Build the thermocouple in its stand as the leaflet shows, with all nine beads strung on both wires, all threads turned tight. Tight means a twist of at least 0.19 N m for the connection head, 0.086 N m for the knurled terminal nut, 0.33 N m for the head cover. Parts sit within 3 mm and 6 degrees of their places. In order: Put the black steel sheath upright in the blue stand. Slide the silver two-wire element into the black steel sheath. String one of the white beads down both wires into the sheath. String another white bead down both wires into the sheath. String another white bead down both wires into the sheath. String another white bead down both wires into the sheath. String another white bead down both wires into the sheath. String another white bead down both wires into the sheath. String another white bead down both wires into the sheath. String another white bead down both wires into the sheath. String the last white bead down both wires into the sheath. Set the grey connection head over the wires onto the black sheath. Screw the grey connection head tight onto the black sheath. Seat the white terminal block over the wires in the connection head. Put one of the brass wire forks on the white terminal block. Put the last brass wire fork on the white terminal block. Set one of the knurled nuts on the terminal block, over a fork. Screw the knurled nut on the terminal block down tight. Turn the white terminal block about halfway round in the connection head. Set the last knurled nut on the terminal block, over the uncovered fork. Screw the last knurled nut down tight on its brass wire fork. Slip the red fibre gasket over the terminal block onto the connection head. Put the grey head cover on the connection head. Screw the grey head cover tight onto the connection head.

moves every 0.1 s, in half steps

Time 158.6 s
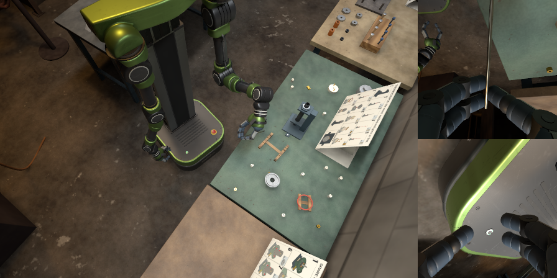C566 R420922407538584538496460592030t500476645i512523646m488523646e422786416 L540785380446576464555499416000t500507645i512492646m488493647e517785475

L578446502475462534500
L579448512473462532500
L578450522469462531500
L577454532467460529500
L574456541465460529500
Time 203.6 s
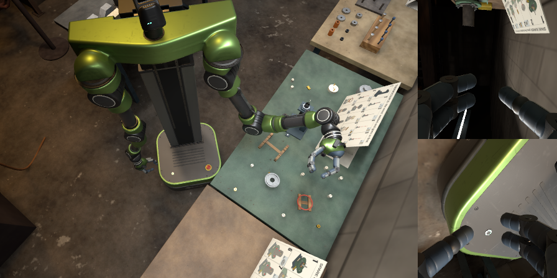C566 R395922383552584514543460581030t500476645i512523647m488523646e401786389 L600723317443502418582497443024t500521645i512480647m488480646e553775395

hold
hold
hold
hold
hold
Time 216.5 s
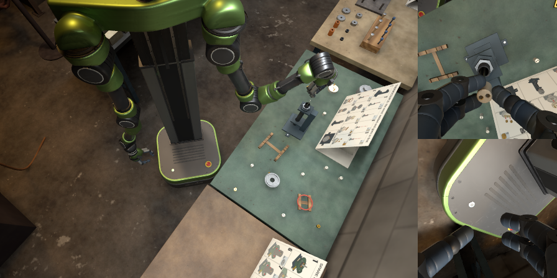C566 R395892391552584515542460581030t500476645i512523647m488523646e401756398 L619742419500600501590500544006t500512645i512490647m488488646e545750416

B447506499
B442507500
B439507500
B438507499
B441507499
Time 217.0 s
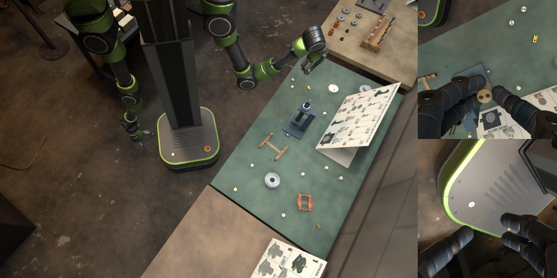C566 R393892421552584514543460581030t500476645i512523647m488523646e399756430 L617742449500600500590500544006t500512645i512490647m488488646e543750448

B446507500
B453506500
B462504499
B473503499
B486502500
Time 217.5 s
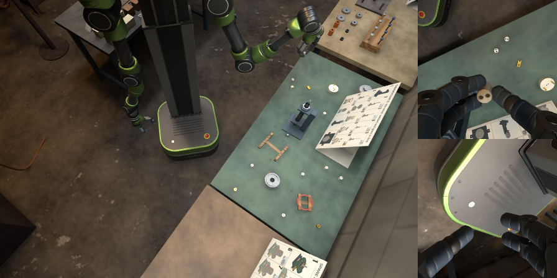C566 R391892449552584513543461581030t500476645i512523647m488523646e397756454 L615742477500600500590501543006t500512645i512490647m488488646e542750472

hold
hold
hold
hold
hold
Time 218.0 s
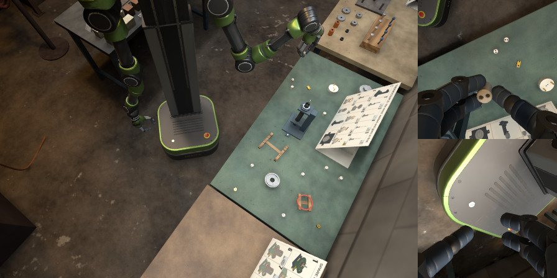C566 R391892449552584514543460581030t500476645i512523647m488523646e397756455 L615742476500600500590500543006t500512645i512490647m488488646e542750473

L497498488500504500500
L500498464500508500500
L501500430500516500500
L504500402500520502500
L504500374500524502500
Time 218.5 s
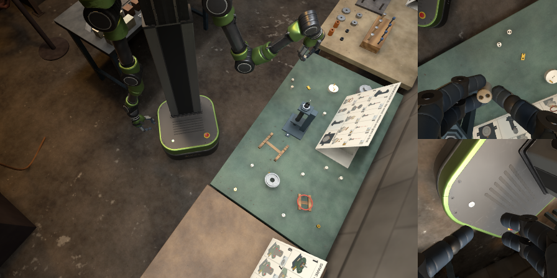C566 R391892449552584514543460581030t500476645i512523647m488523646e397756455 L616742470499600500592500538006t500512645i512490647m488488646e542749469

L504500354500528502500
L503500344500528502500
L504500338500528502500
L502500339498526502500i500505498m500503499
L503500348498524502500
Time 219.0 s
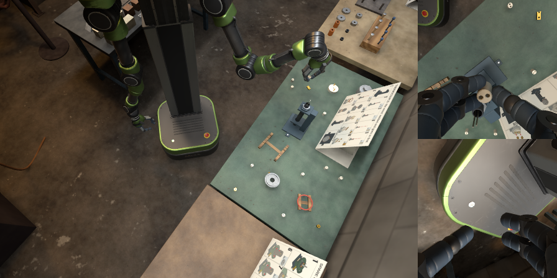C566 R391892449552584514543460581030t500476645i512523647m488523646e397756455 L617742439498600502598502520006t500512645i512490647m488488646e545746457

L501500367498520502500
L501502390498516502500
L502506422498512500500
L499510450498508500500
L499510474
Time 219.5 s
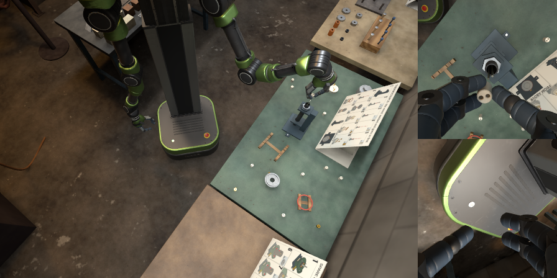C566 R391892449552584514543460581030t500476645i512523647m488523646e397756455 L617744414497600502600503507006t500512645i512490647m488488646e547743448

hold
L498502496
L498500500
hold
hold
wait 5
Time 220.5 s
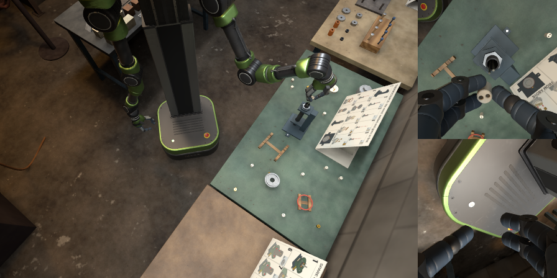C566 R391892449552584514543460581030t500476645i512523647m488523646e397756455 L617745412497600501600503506006t500512645i512490647m488488646e547743448

L500504504502490500500
L501510508502476500500
L503518512502460500500
L504522517502450500500
L504522517502452500500
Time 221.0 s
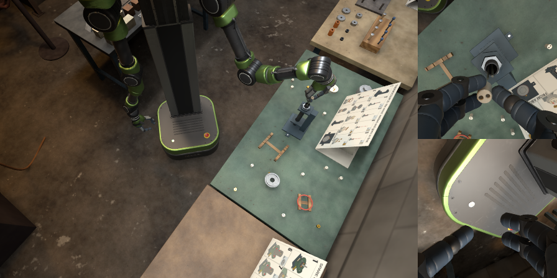C566 R391892449552584514543460581030t500476645i512523647m488523646e397756455 L618747413496600501598504521006t500512645i512490647m488488646e547743447

L503520512502458500500
L501516508
L499514506502486498500
L498512504
L498512502
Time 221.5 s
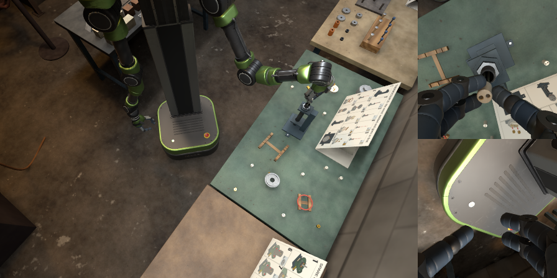C566 R391892449552584514543460581030t500476645i512523647m488523646e397756455 L619751415496600502591503542006t500512645i512490647m488488646e546743447

L498514502500498500500
L500516502500496500500
L500522504500492500500
L499526506500488500500
L499526506500490500500
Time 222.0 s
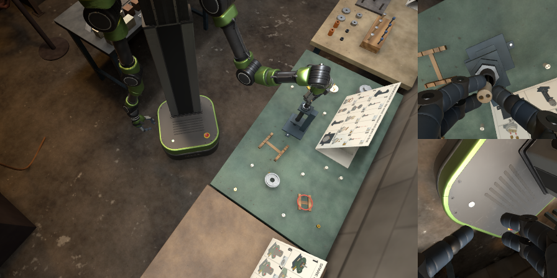C566 R391892449552584514543460581030t500476645i512523647m488523646e397756455 L619756415496600502589503546006t500512645i512490647m488488646e545744448

L500526504500492500500
L500522502
L498520502
hold
hold
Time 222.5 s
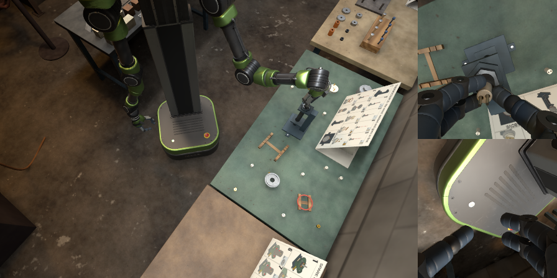C566 R391892449552584514543460581030t500476645i512523647m488523646e397756455 L619760415496600502587503549006t500512645i512490647m488488646e544745449

hold
hold
hold
L500500500
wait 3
Lt500496499i500503499m500502499
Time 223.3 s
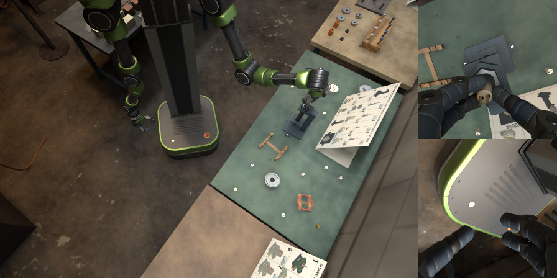C566 R391892449552584514543460581030t500476645i512523647m488523646e397756455 L619761415496600502587503549006t500513645i512490647m488488646e544745449

Lt500499500i500501500m500501500
Lt500501500i500499500m500499500
Lt500502500i500498500m500498500
Lt500503500i500496500m500496500
Lt500504499i500495500m500495500
